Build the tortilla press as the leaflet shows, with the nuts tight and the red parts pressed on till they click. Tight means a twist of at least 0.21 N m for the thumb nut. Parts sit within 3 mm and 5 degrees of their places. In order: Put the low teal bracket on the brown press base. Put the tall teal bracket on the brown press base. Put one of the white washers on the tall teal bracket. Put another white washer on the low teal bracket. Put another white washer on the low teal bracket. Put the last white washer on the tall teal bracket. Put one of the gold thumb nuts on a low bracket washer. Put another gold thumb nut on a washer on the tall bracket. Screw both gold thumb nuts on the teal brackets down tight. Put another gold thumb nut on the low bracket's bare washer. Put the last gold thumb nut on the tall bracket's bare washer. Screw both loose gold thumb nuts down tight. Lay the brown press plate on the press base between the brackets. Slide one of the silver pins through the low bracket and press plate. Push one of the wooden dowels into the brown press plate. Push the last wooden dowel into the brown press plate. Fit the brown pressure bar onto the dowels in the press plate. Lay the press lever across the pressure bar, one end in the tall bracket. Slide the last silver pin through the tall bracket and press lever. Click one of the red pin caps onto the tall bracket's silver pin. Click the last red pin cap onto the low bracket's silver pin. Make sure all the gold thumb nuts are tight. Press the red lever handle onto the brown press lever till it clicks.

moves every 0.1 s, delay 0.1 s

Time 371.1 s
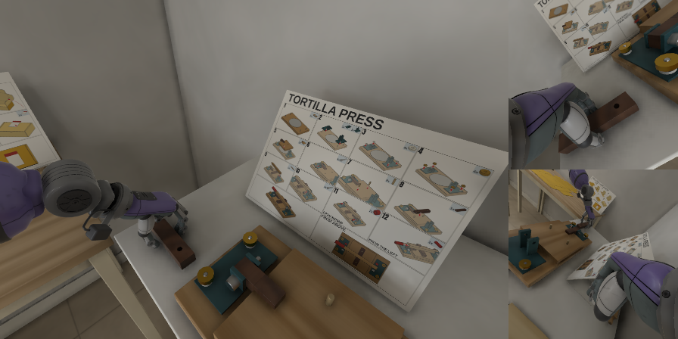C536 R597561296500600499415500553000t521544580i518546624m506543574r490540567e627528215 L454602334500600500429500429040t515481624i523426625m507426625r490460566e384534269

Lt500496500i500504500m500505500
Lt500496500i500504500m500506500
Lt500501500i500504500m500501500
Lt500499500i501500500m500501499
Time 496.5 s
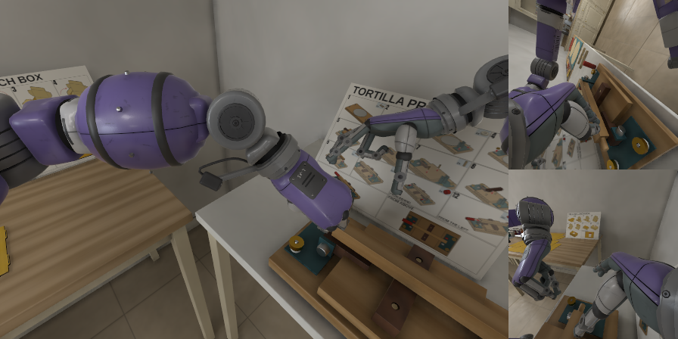C536 R550556334455580460429495570096t515488623i523607624m506606625r490540566e603539268 L531569314536587534431500572000t514462624i519451625m506456568r490459561e426528309

Lt500517503i499472504m499500521r500500501
Lt498539502i502452502m498475549r500500503
Lt501547498i505453498m499449551r500501504
Lt501535496i506463494m501440533r500501504
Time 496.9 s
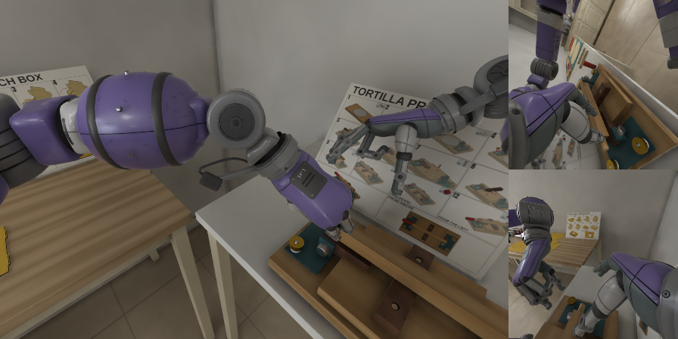C536 R550556334455580460429495570096t515488623i523606624m506606625r490540566e603539268 L531569314536587534431500572039t513488627i519419629m505448606r490459563e426528309

Lt502518496i504481495
Li502491497m501481500
hold
B500500499
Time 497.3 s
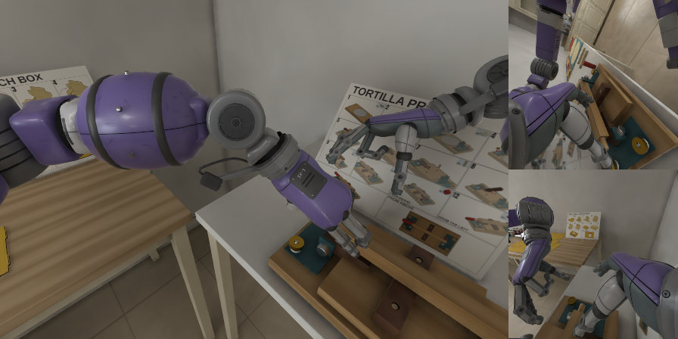C536 R550556334455580460429495570096t515488623i523606624m506606625r490540566e603539268 L531569314536587534431500572096t515514623i524395625m506395625r490460566e426528309

Lt500499500i500498499m500499500 B498499493
B493498480
B488497466
Li500497499 B484496453
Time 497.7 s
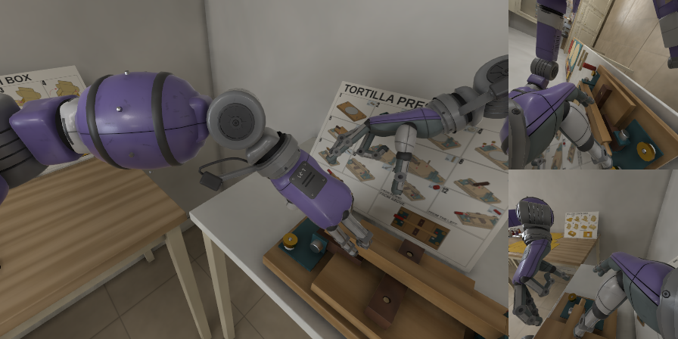C536 R550556334455580460429495570096t515488623i523606624m506606625r490540566e602539269 L531569314536587534431500572096t515513623i524397625m506394625r490460566e424528308

B481495442
B479494434
B477494429
B476494427
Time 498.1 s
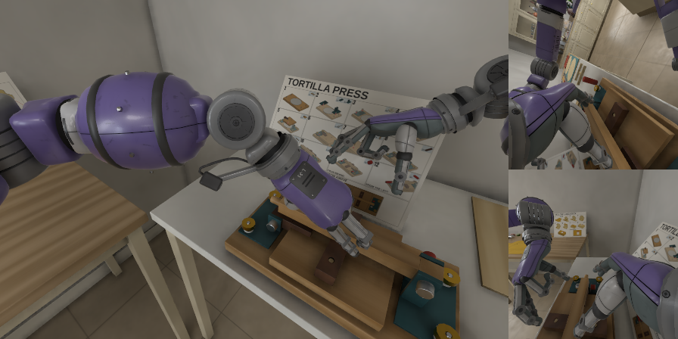C536 R550556334455580460429495570096t515488623i523606624m506606625r490540566e601539272 L531569314536587534431500572096t515513622i524396625m506394625r490460566e423528308

B476495426
B477495430
B480495438
B483495447
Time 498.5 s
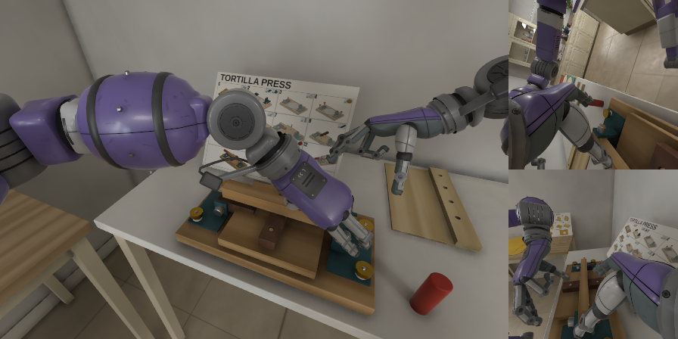C536 R550556334455580460429494570096t515488623i523606624m506606625r490540566e603539268 L531568314536587534431500572096t515513622i524396625m506394625r490460566e426528309

B486496457
B490498469
B495499484
hold
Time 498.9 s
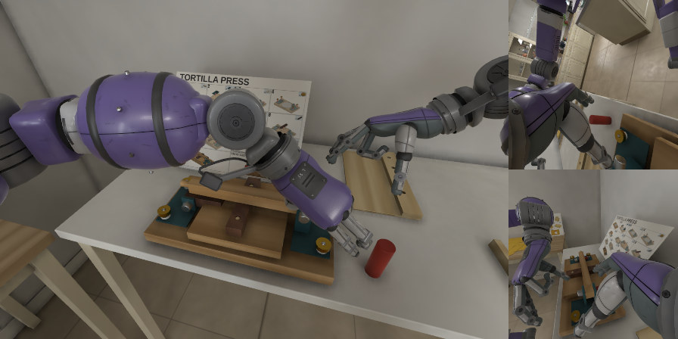C536 R550556334455580460429494570096t515488623i523606624m506606625r490540566e603539268 L531568314536587535431500572096t515513623i524396625m506394625r490460566e426528309

hold
hold
hold
hold
